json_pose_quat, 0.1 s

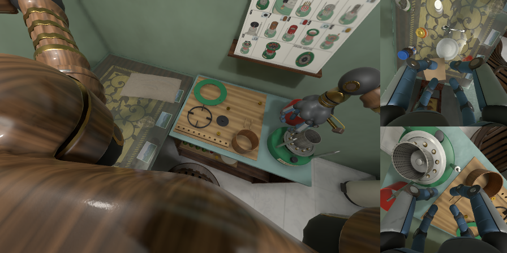R 548 -349 982, 0 -1 -100, 11 99 -1, 50, tips 0 -33 179, 35 0 179, 0 36 179, -36 0 179. L -7 733 1211, 0 0 -100, 88 -47 0, 50, tips 0 35 179, 35 0 178, 0 -35 178, -34 0 178. Base. Camera 91 24 1557, 39 16 -91, 37 -93 0
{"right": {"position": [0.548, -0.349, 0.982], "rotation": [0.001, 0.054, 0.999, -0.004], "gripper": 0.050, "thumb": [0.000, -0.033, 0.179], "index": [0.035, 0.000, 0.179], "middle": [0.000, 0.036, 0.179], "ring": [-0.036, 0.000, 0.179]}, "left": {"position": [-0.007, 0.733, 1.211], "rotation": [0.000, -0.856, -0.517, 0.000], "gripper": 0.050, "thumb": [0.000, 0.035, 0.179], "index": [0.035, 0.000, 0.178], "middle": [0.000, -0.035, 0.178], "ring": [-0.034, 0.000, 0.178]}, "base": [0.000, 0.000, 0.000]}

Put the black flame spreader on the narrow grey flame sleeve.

{"right": {"position": [0.552, -0.300, 0.957], "rotation": [0.002, 0.053, 0.999, -0.002], "gripper": 0.032, "thumb": [0.000, -0.026, 0.179], "index": [0.026, 0.000, 0.179], "middle": [0.000, 0.025, 0.179], "ring": [-0.025, 0.000, 0.179]}, "left": {"gripper": 0.051, "index": [0.035, 0.000, 0.179], "middle": [0.000, -0.035, 0.179], "ring": [-0.035, 0.000, 0.179]}}
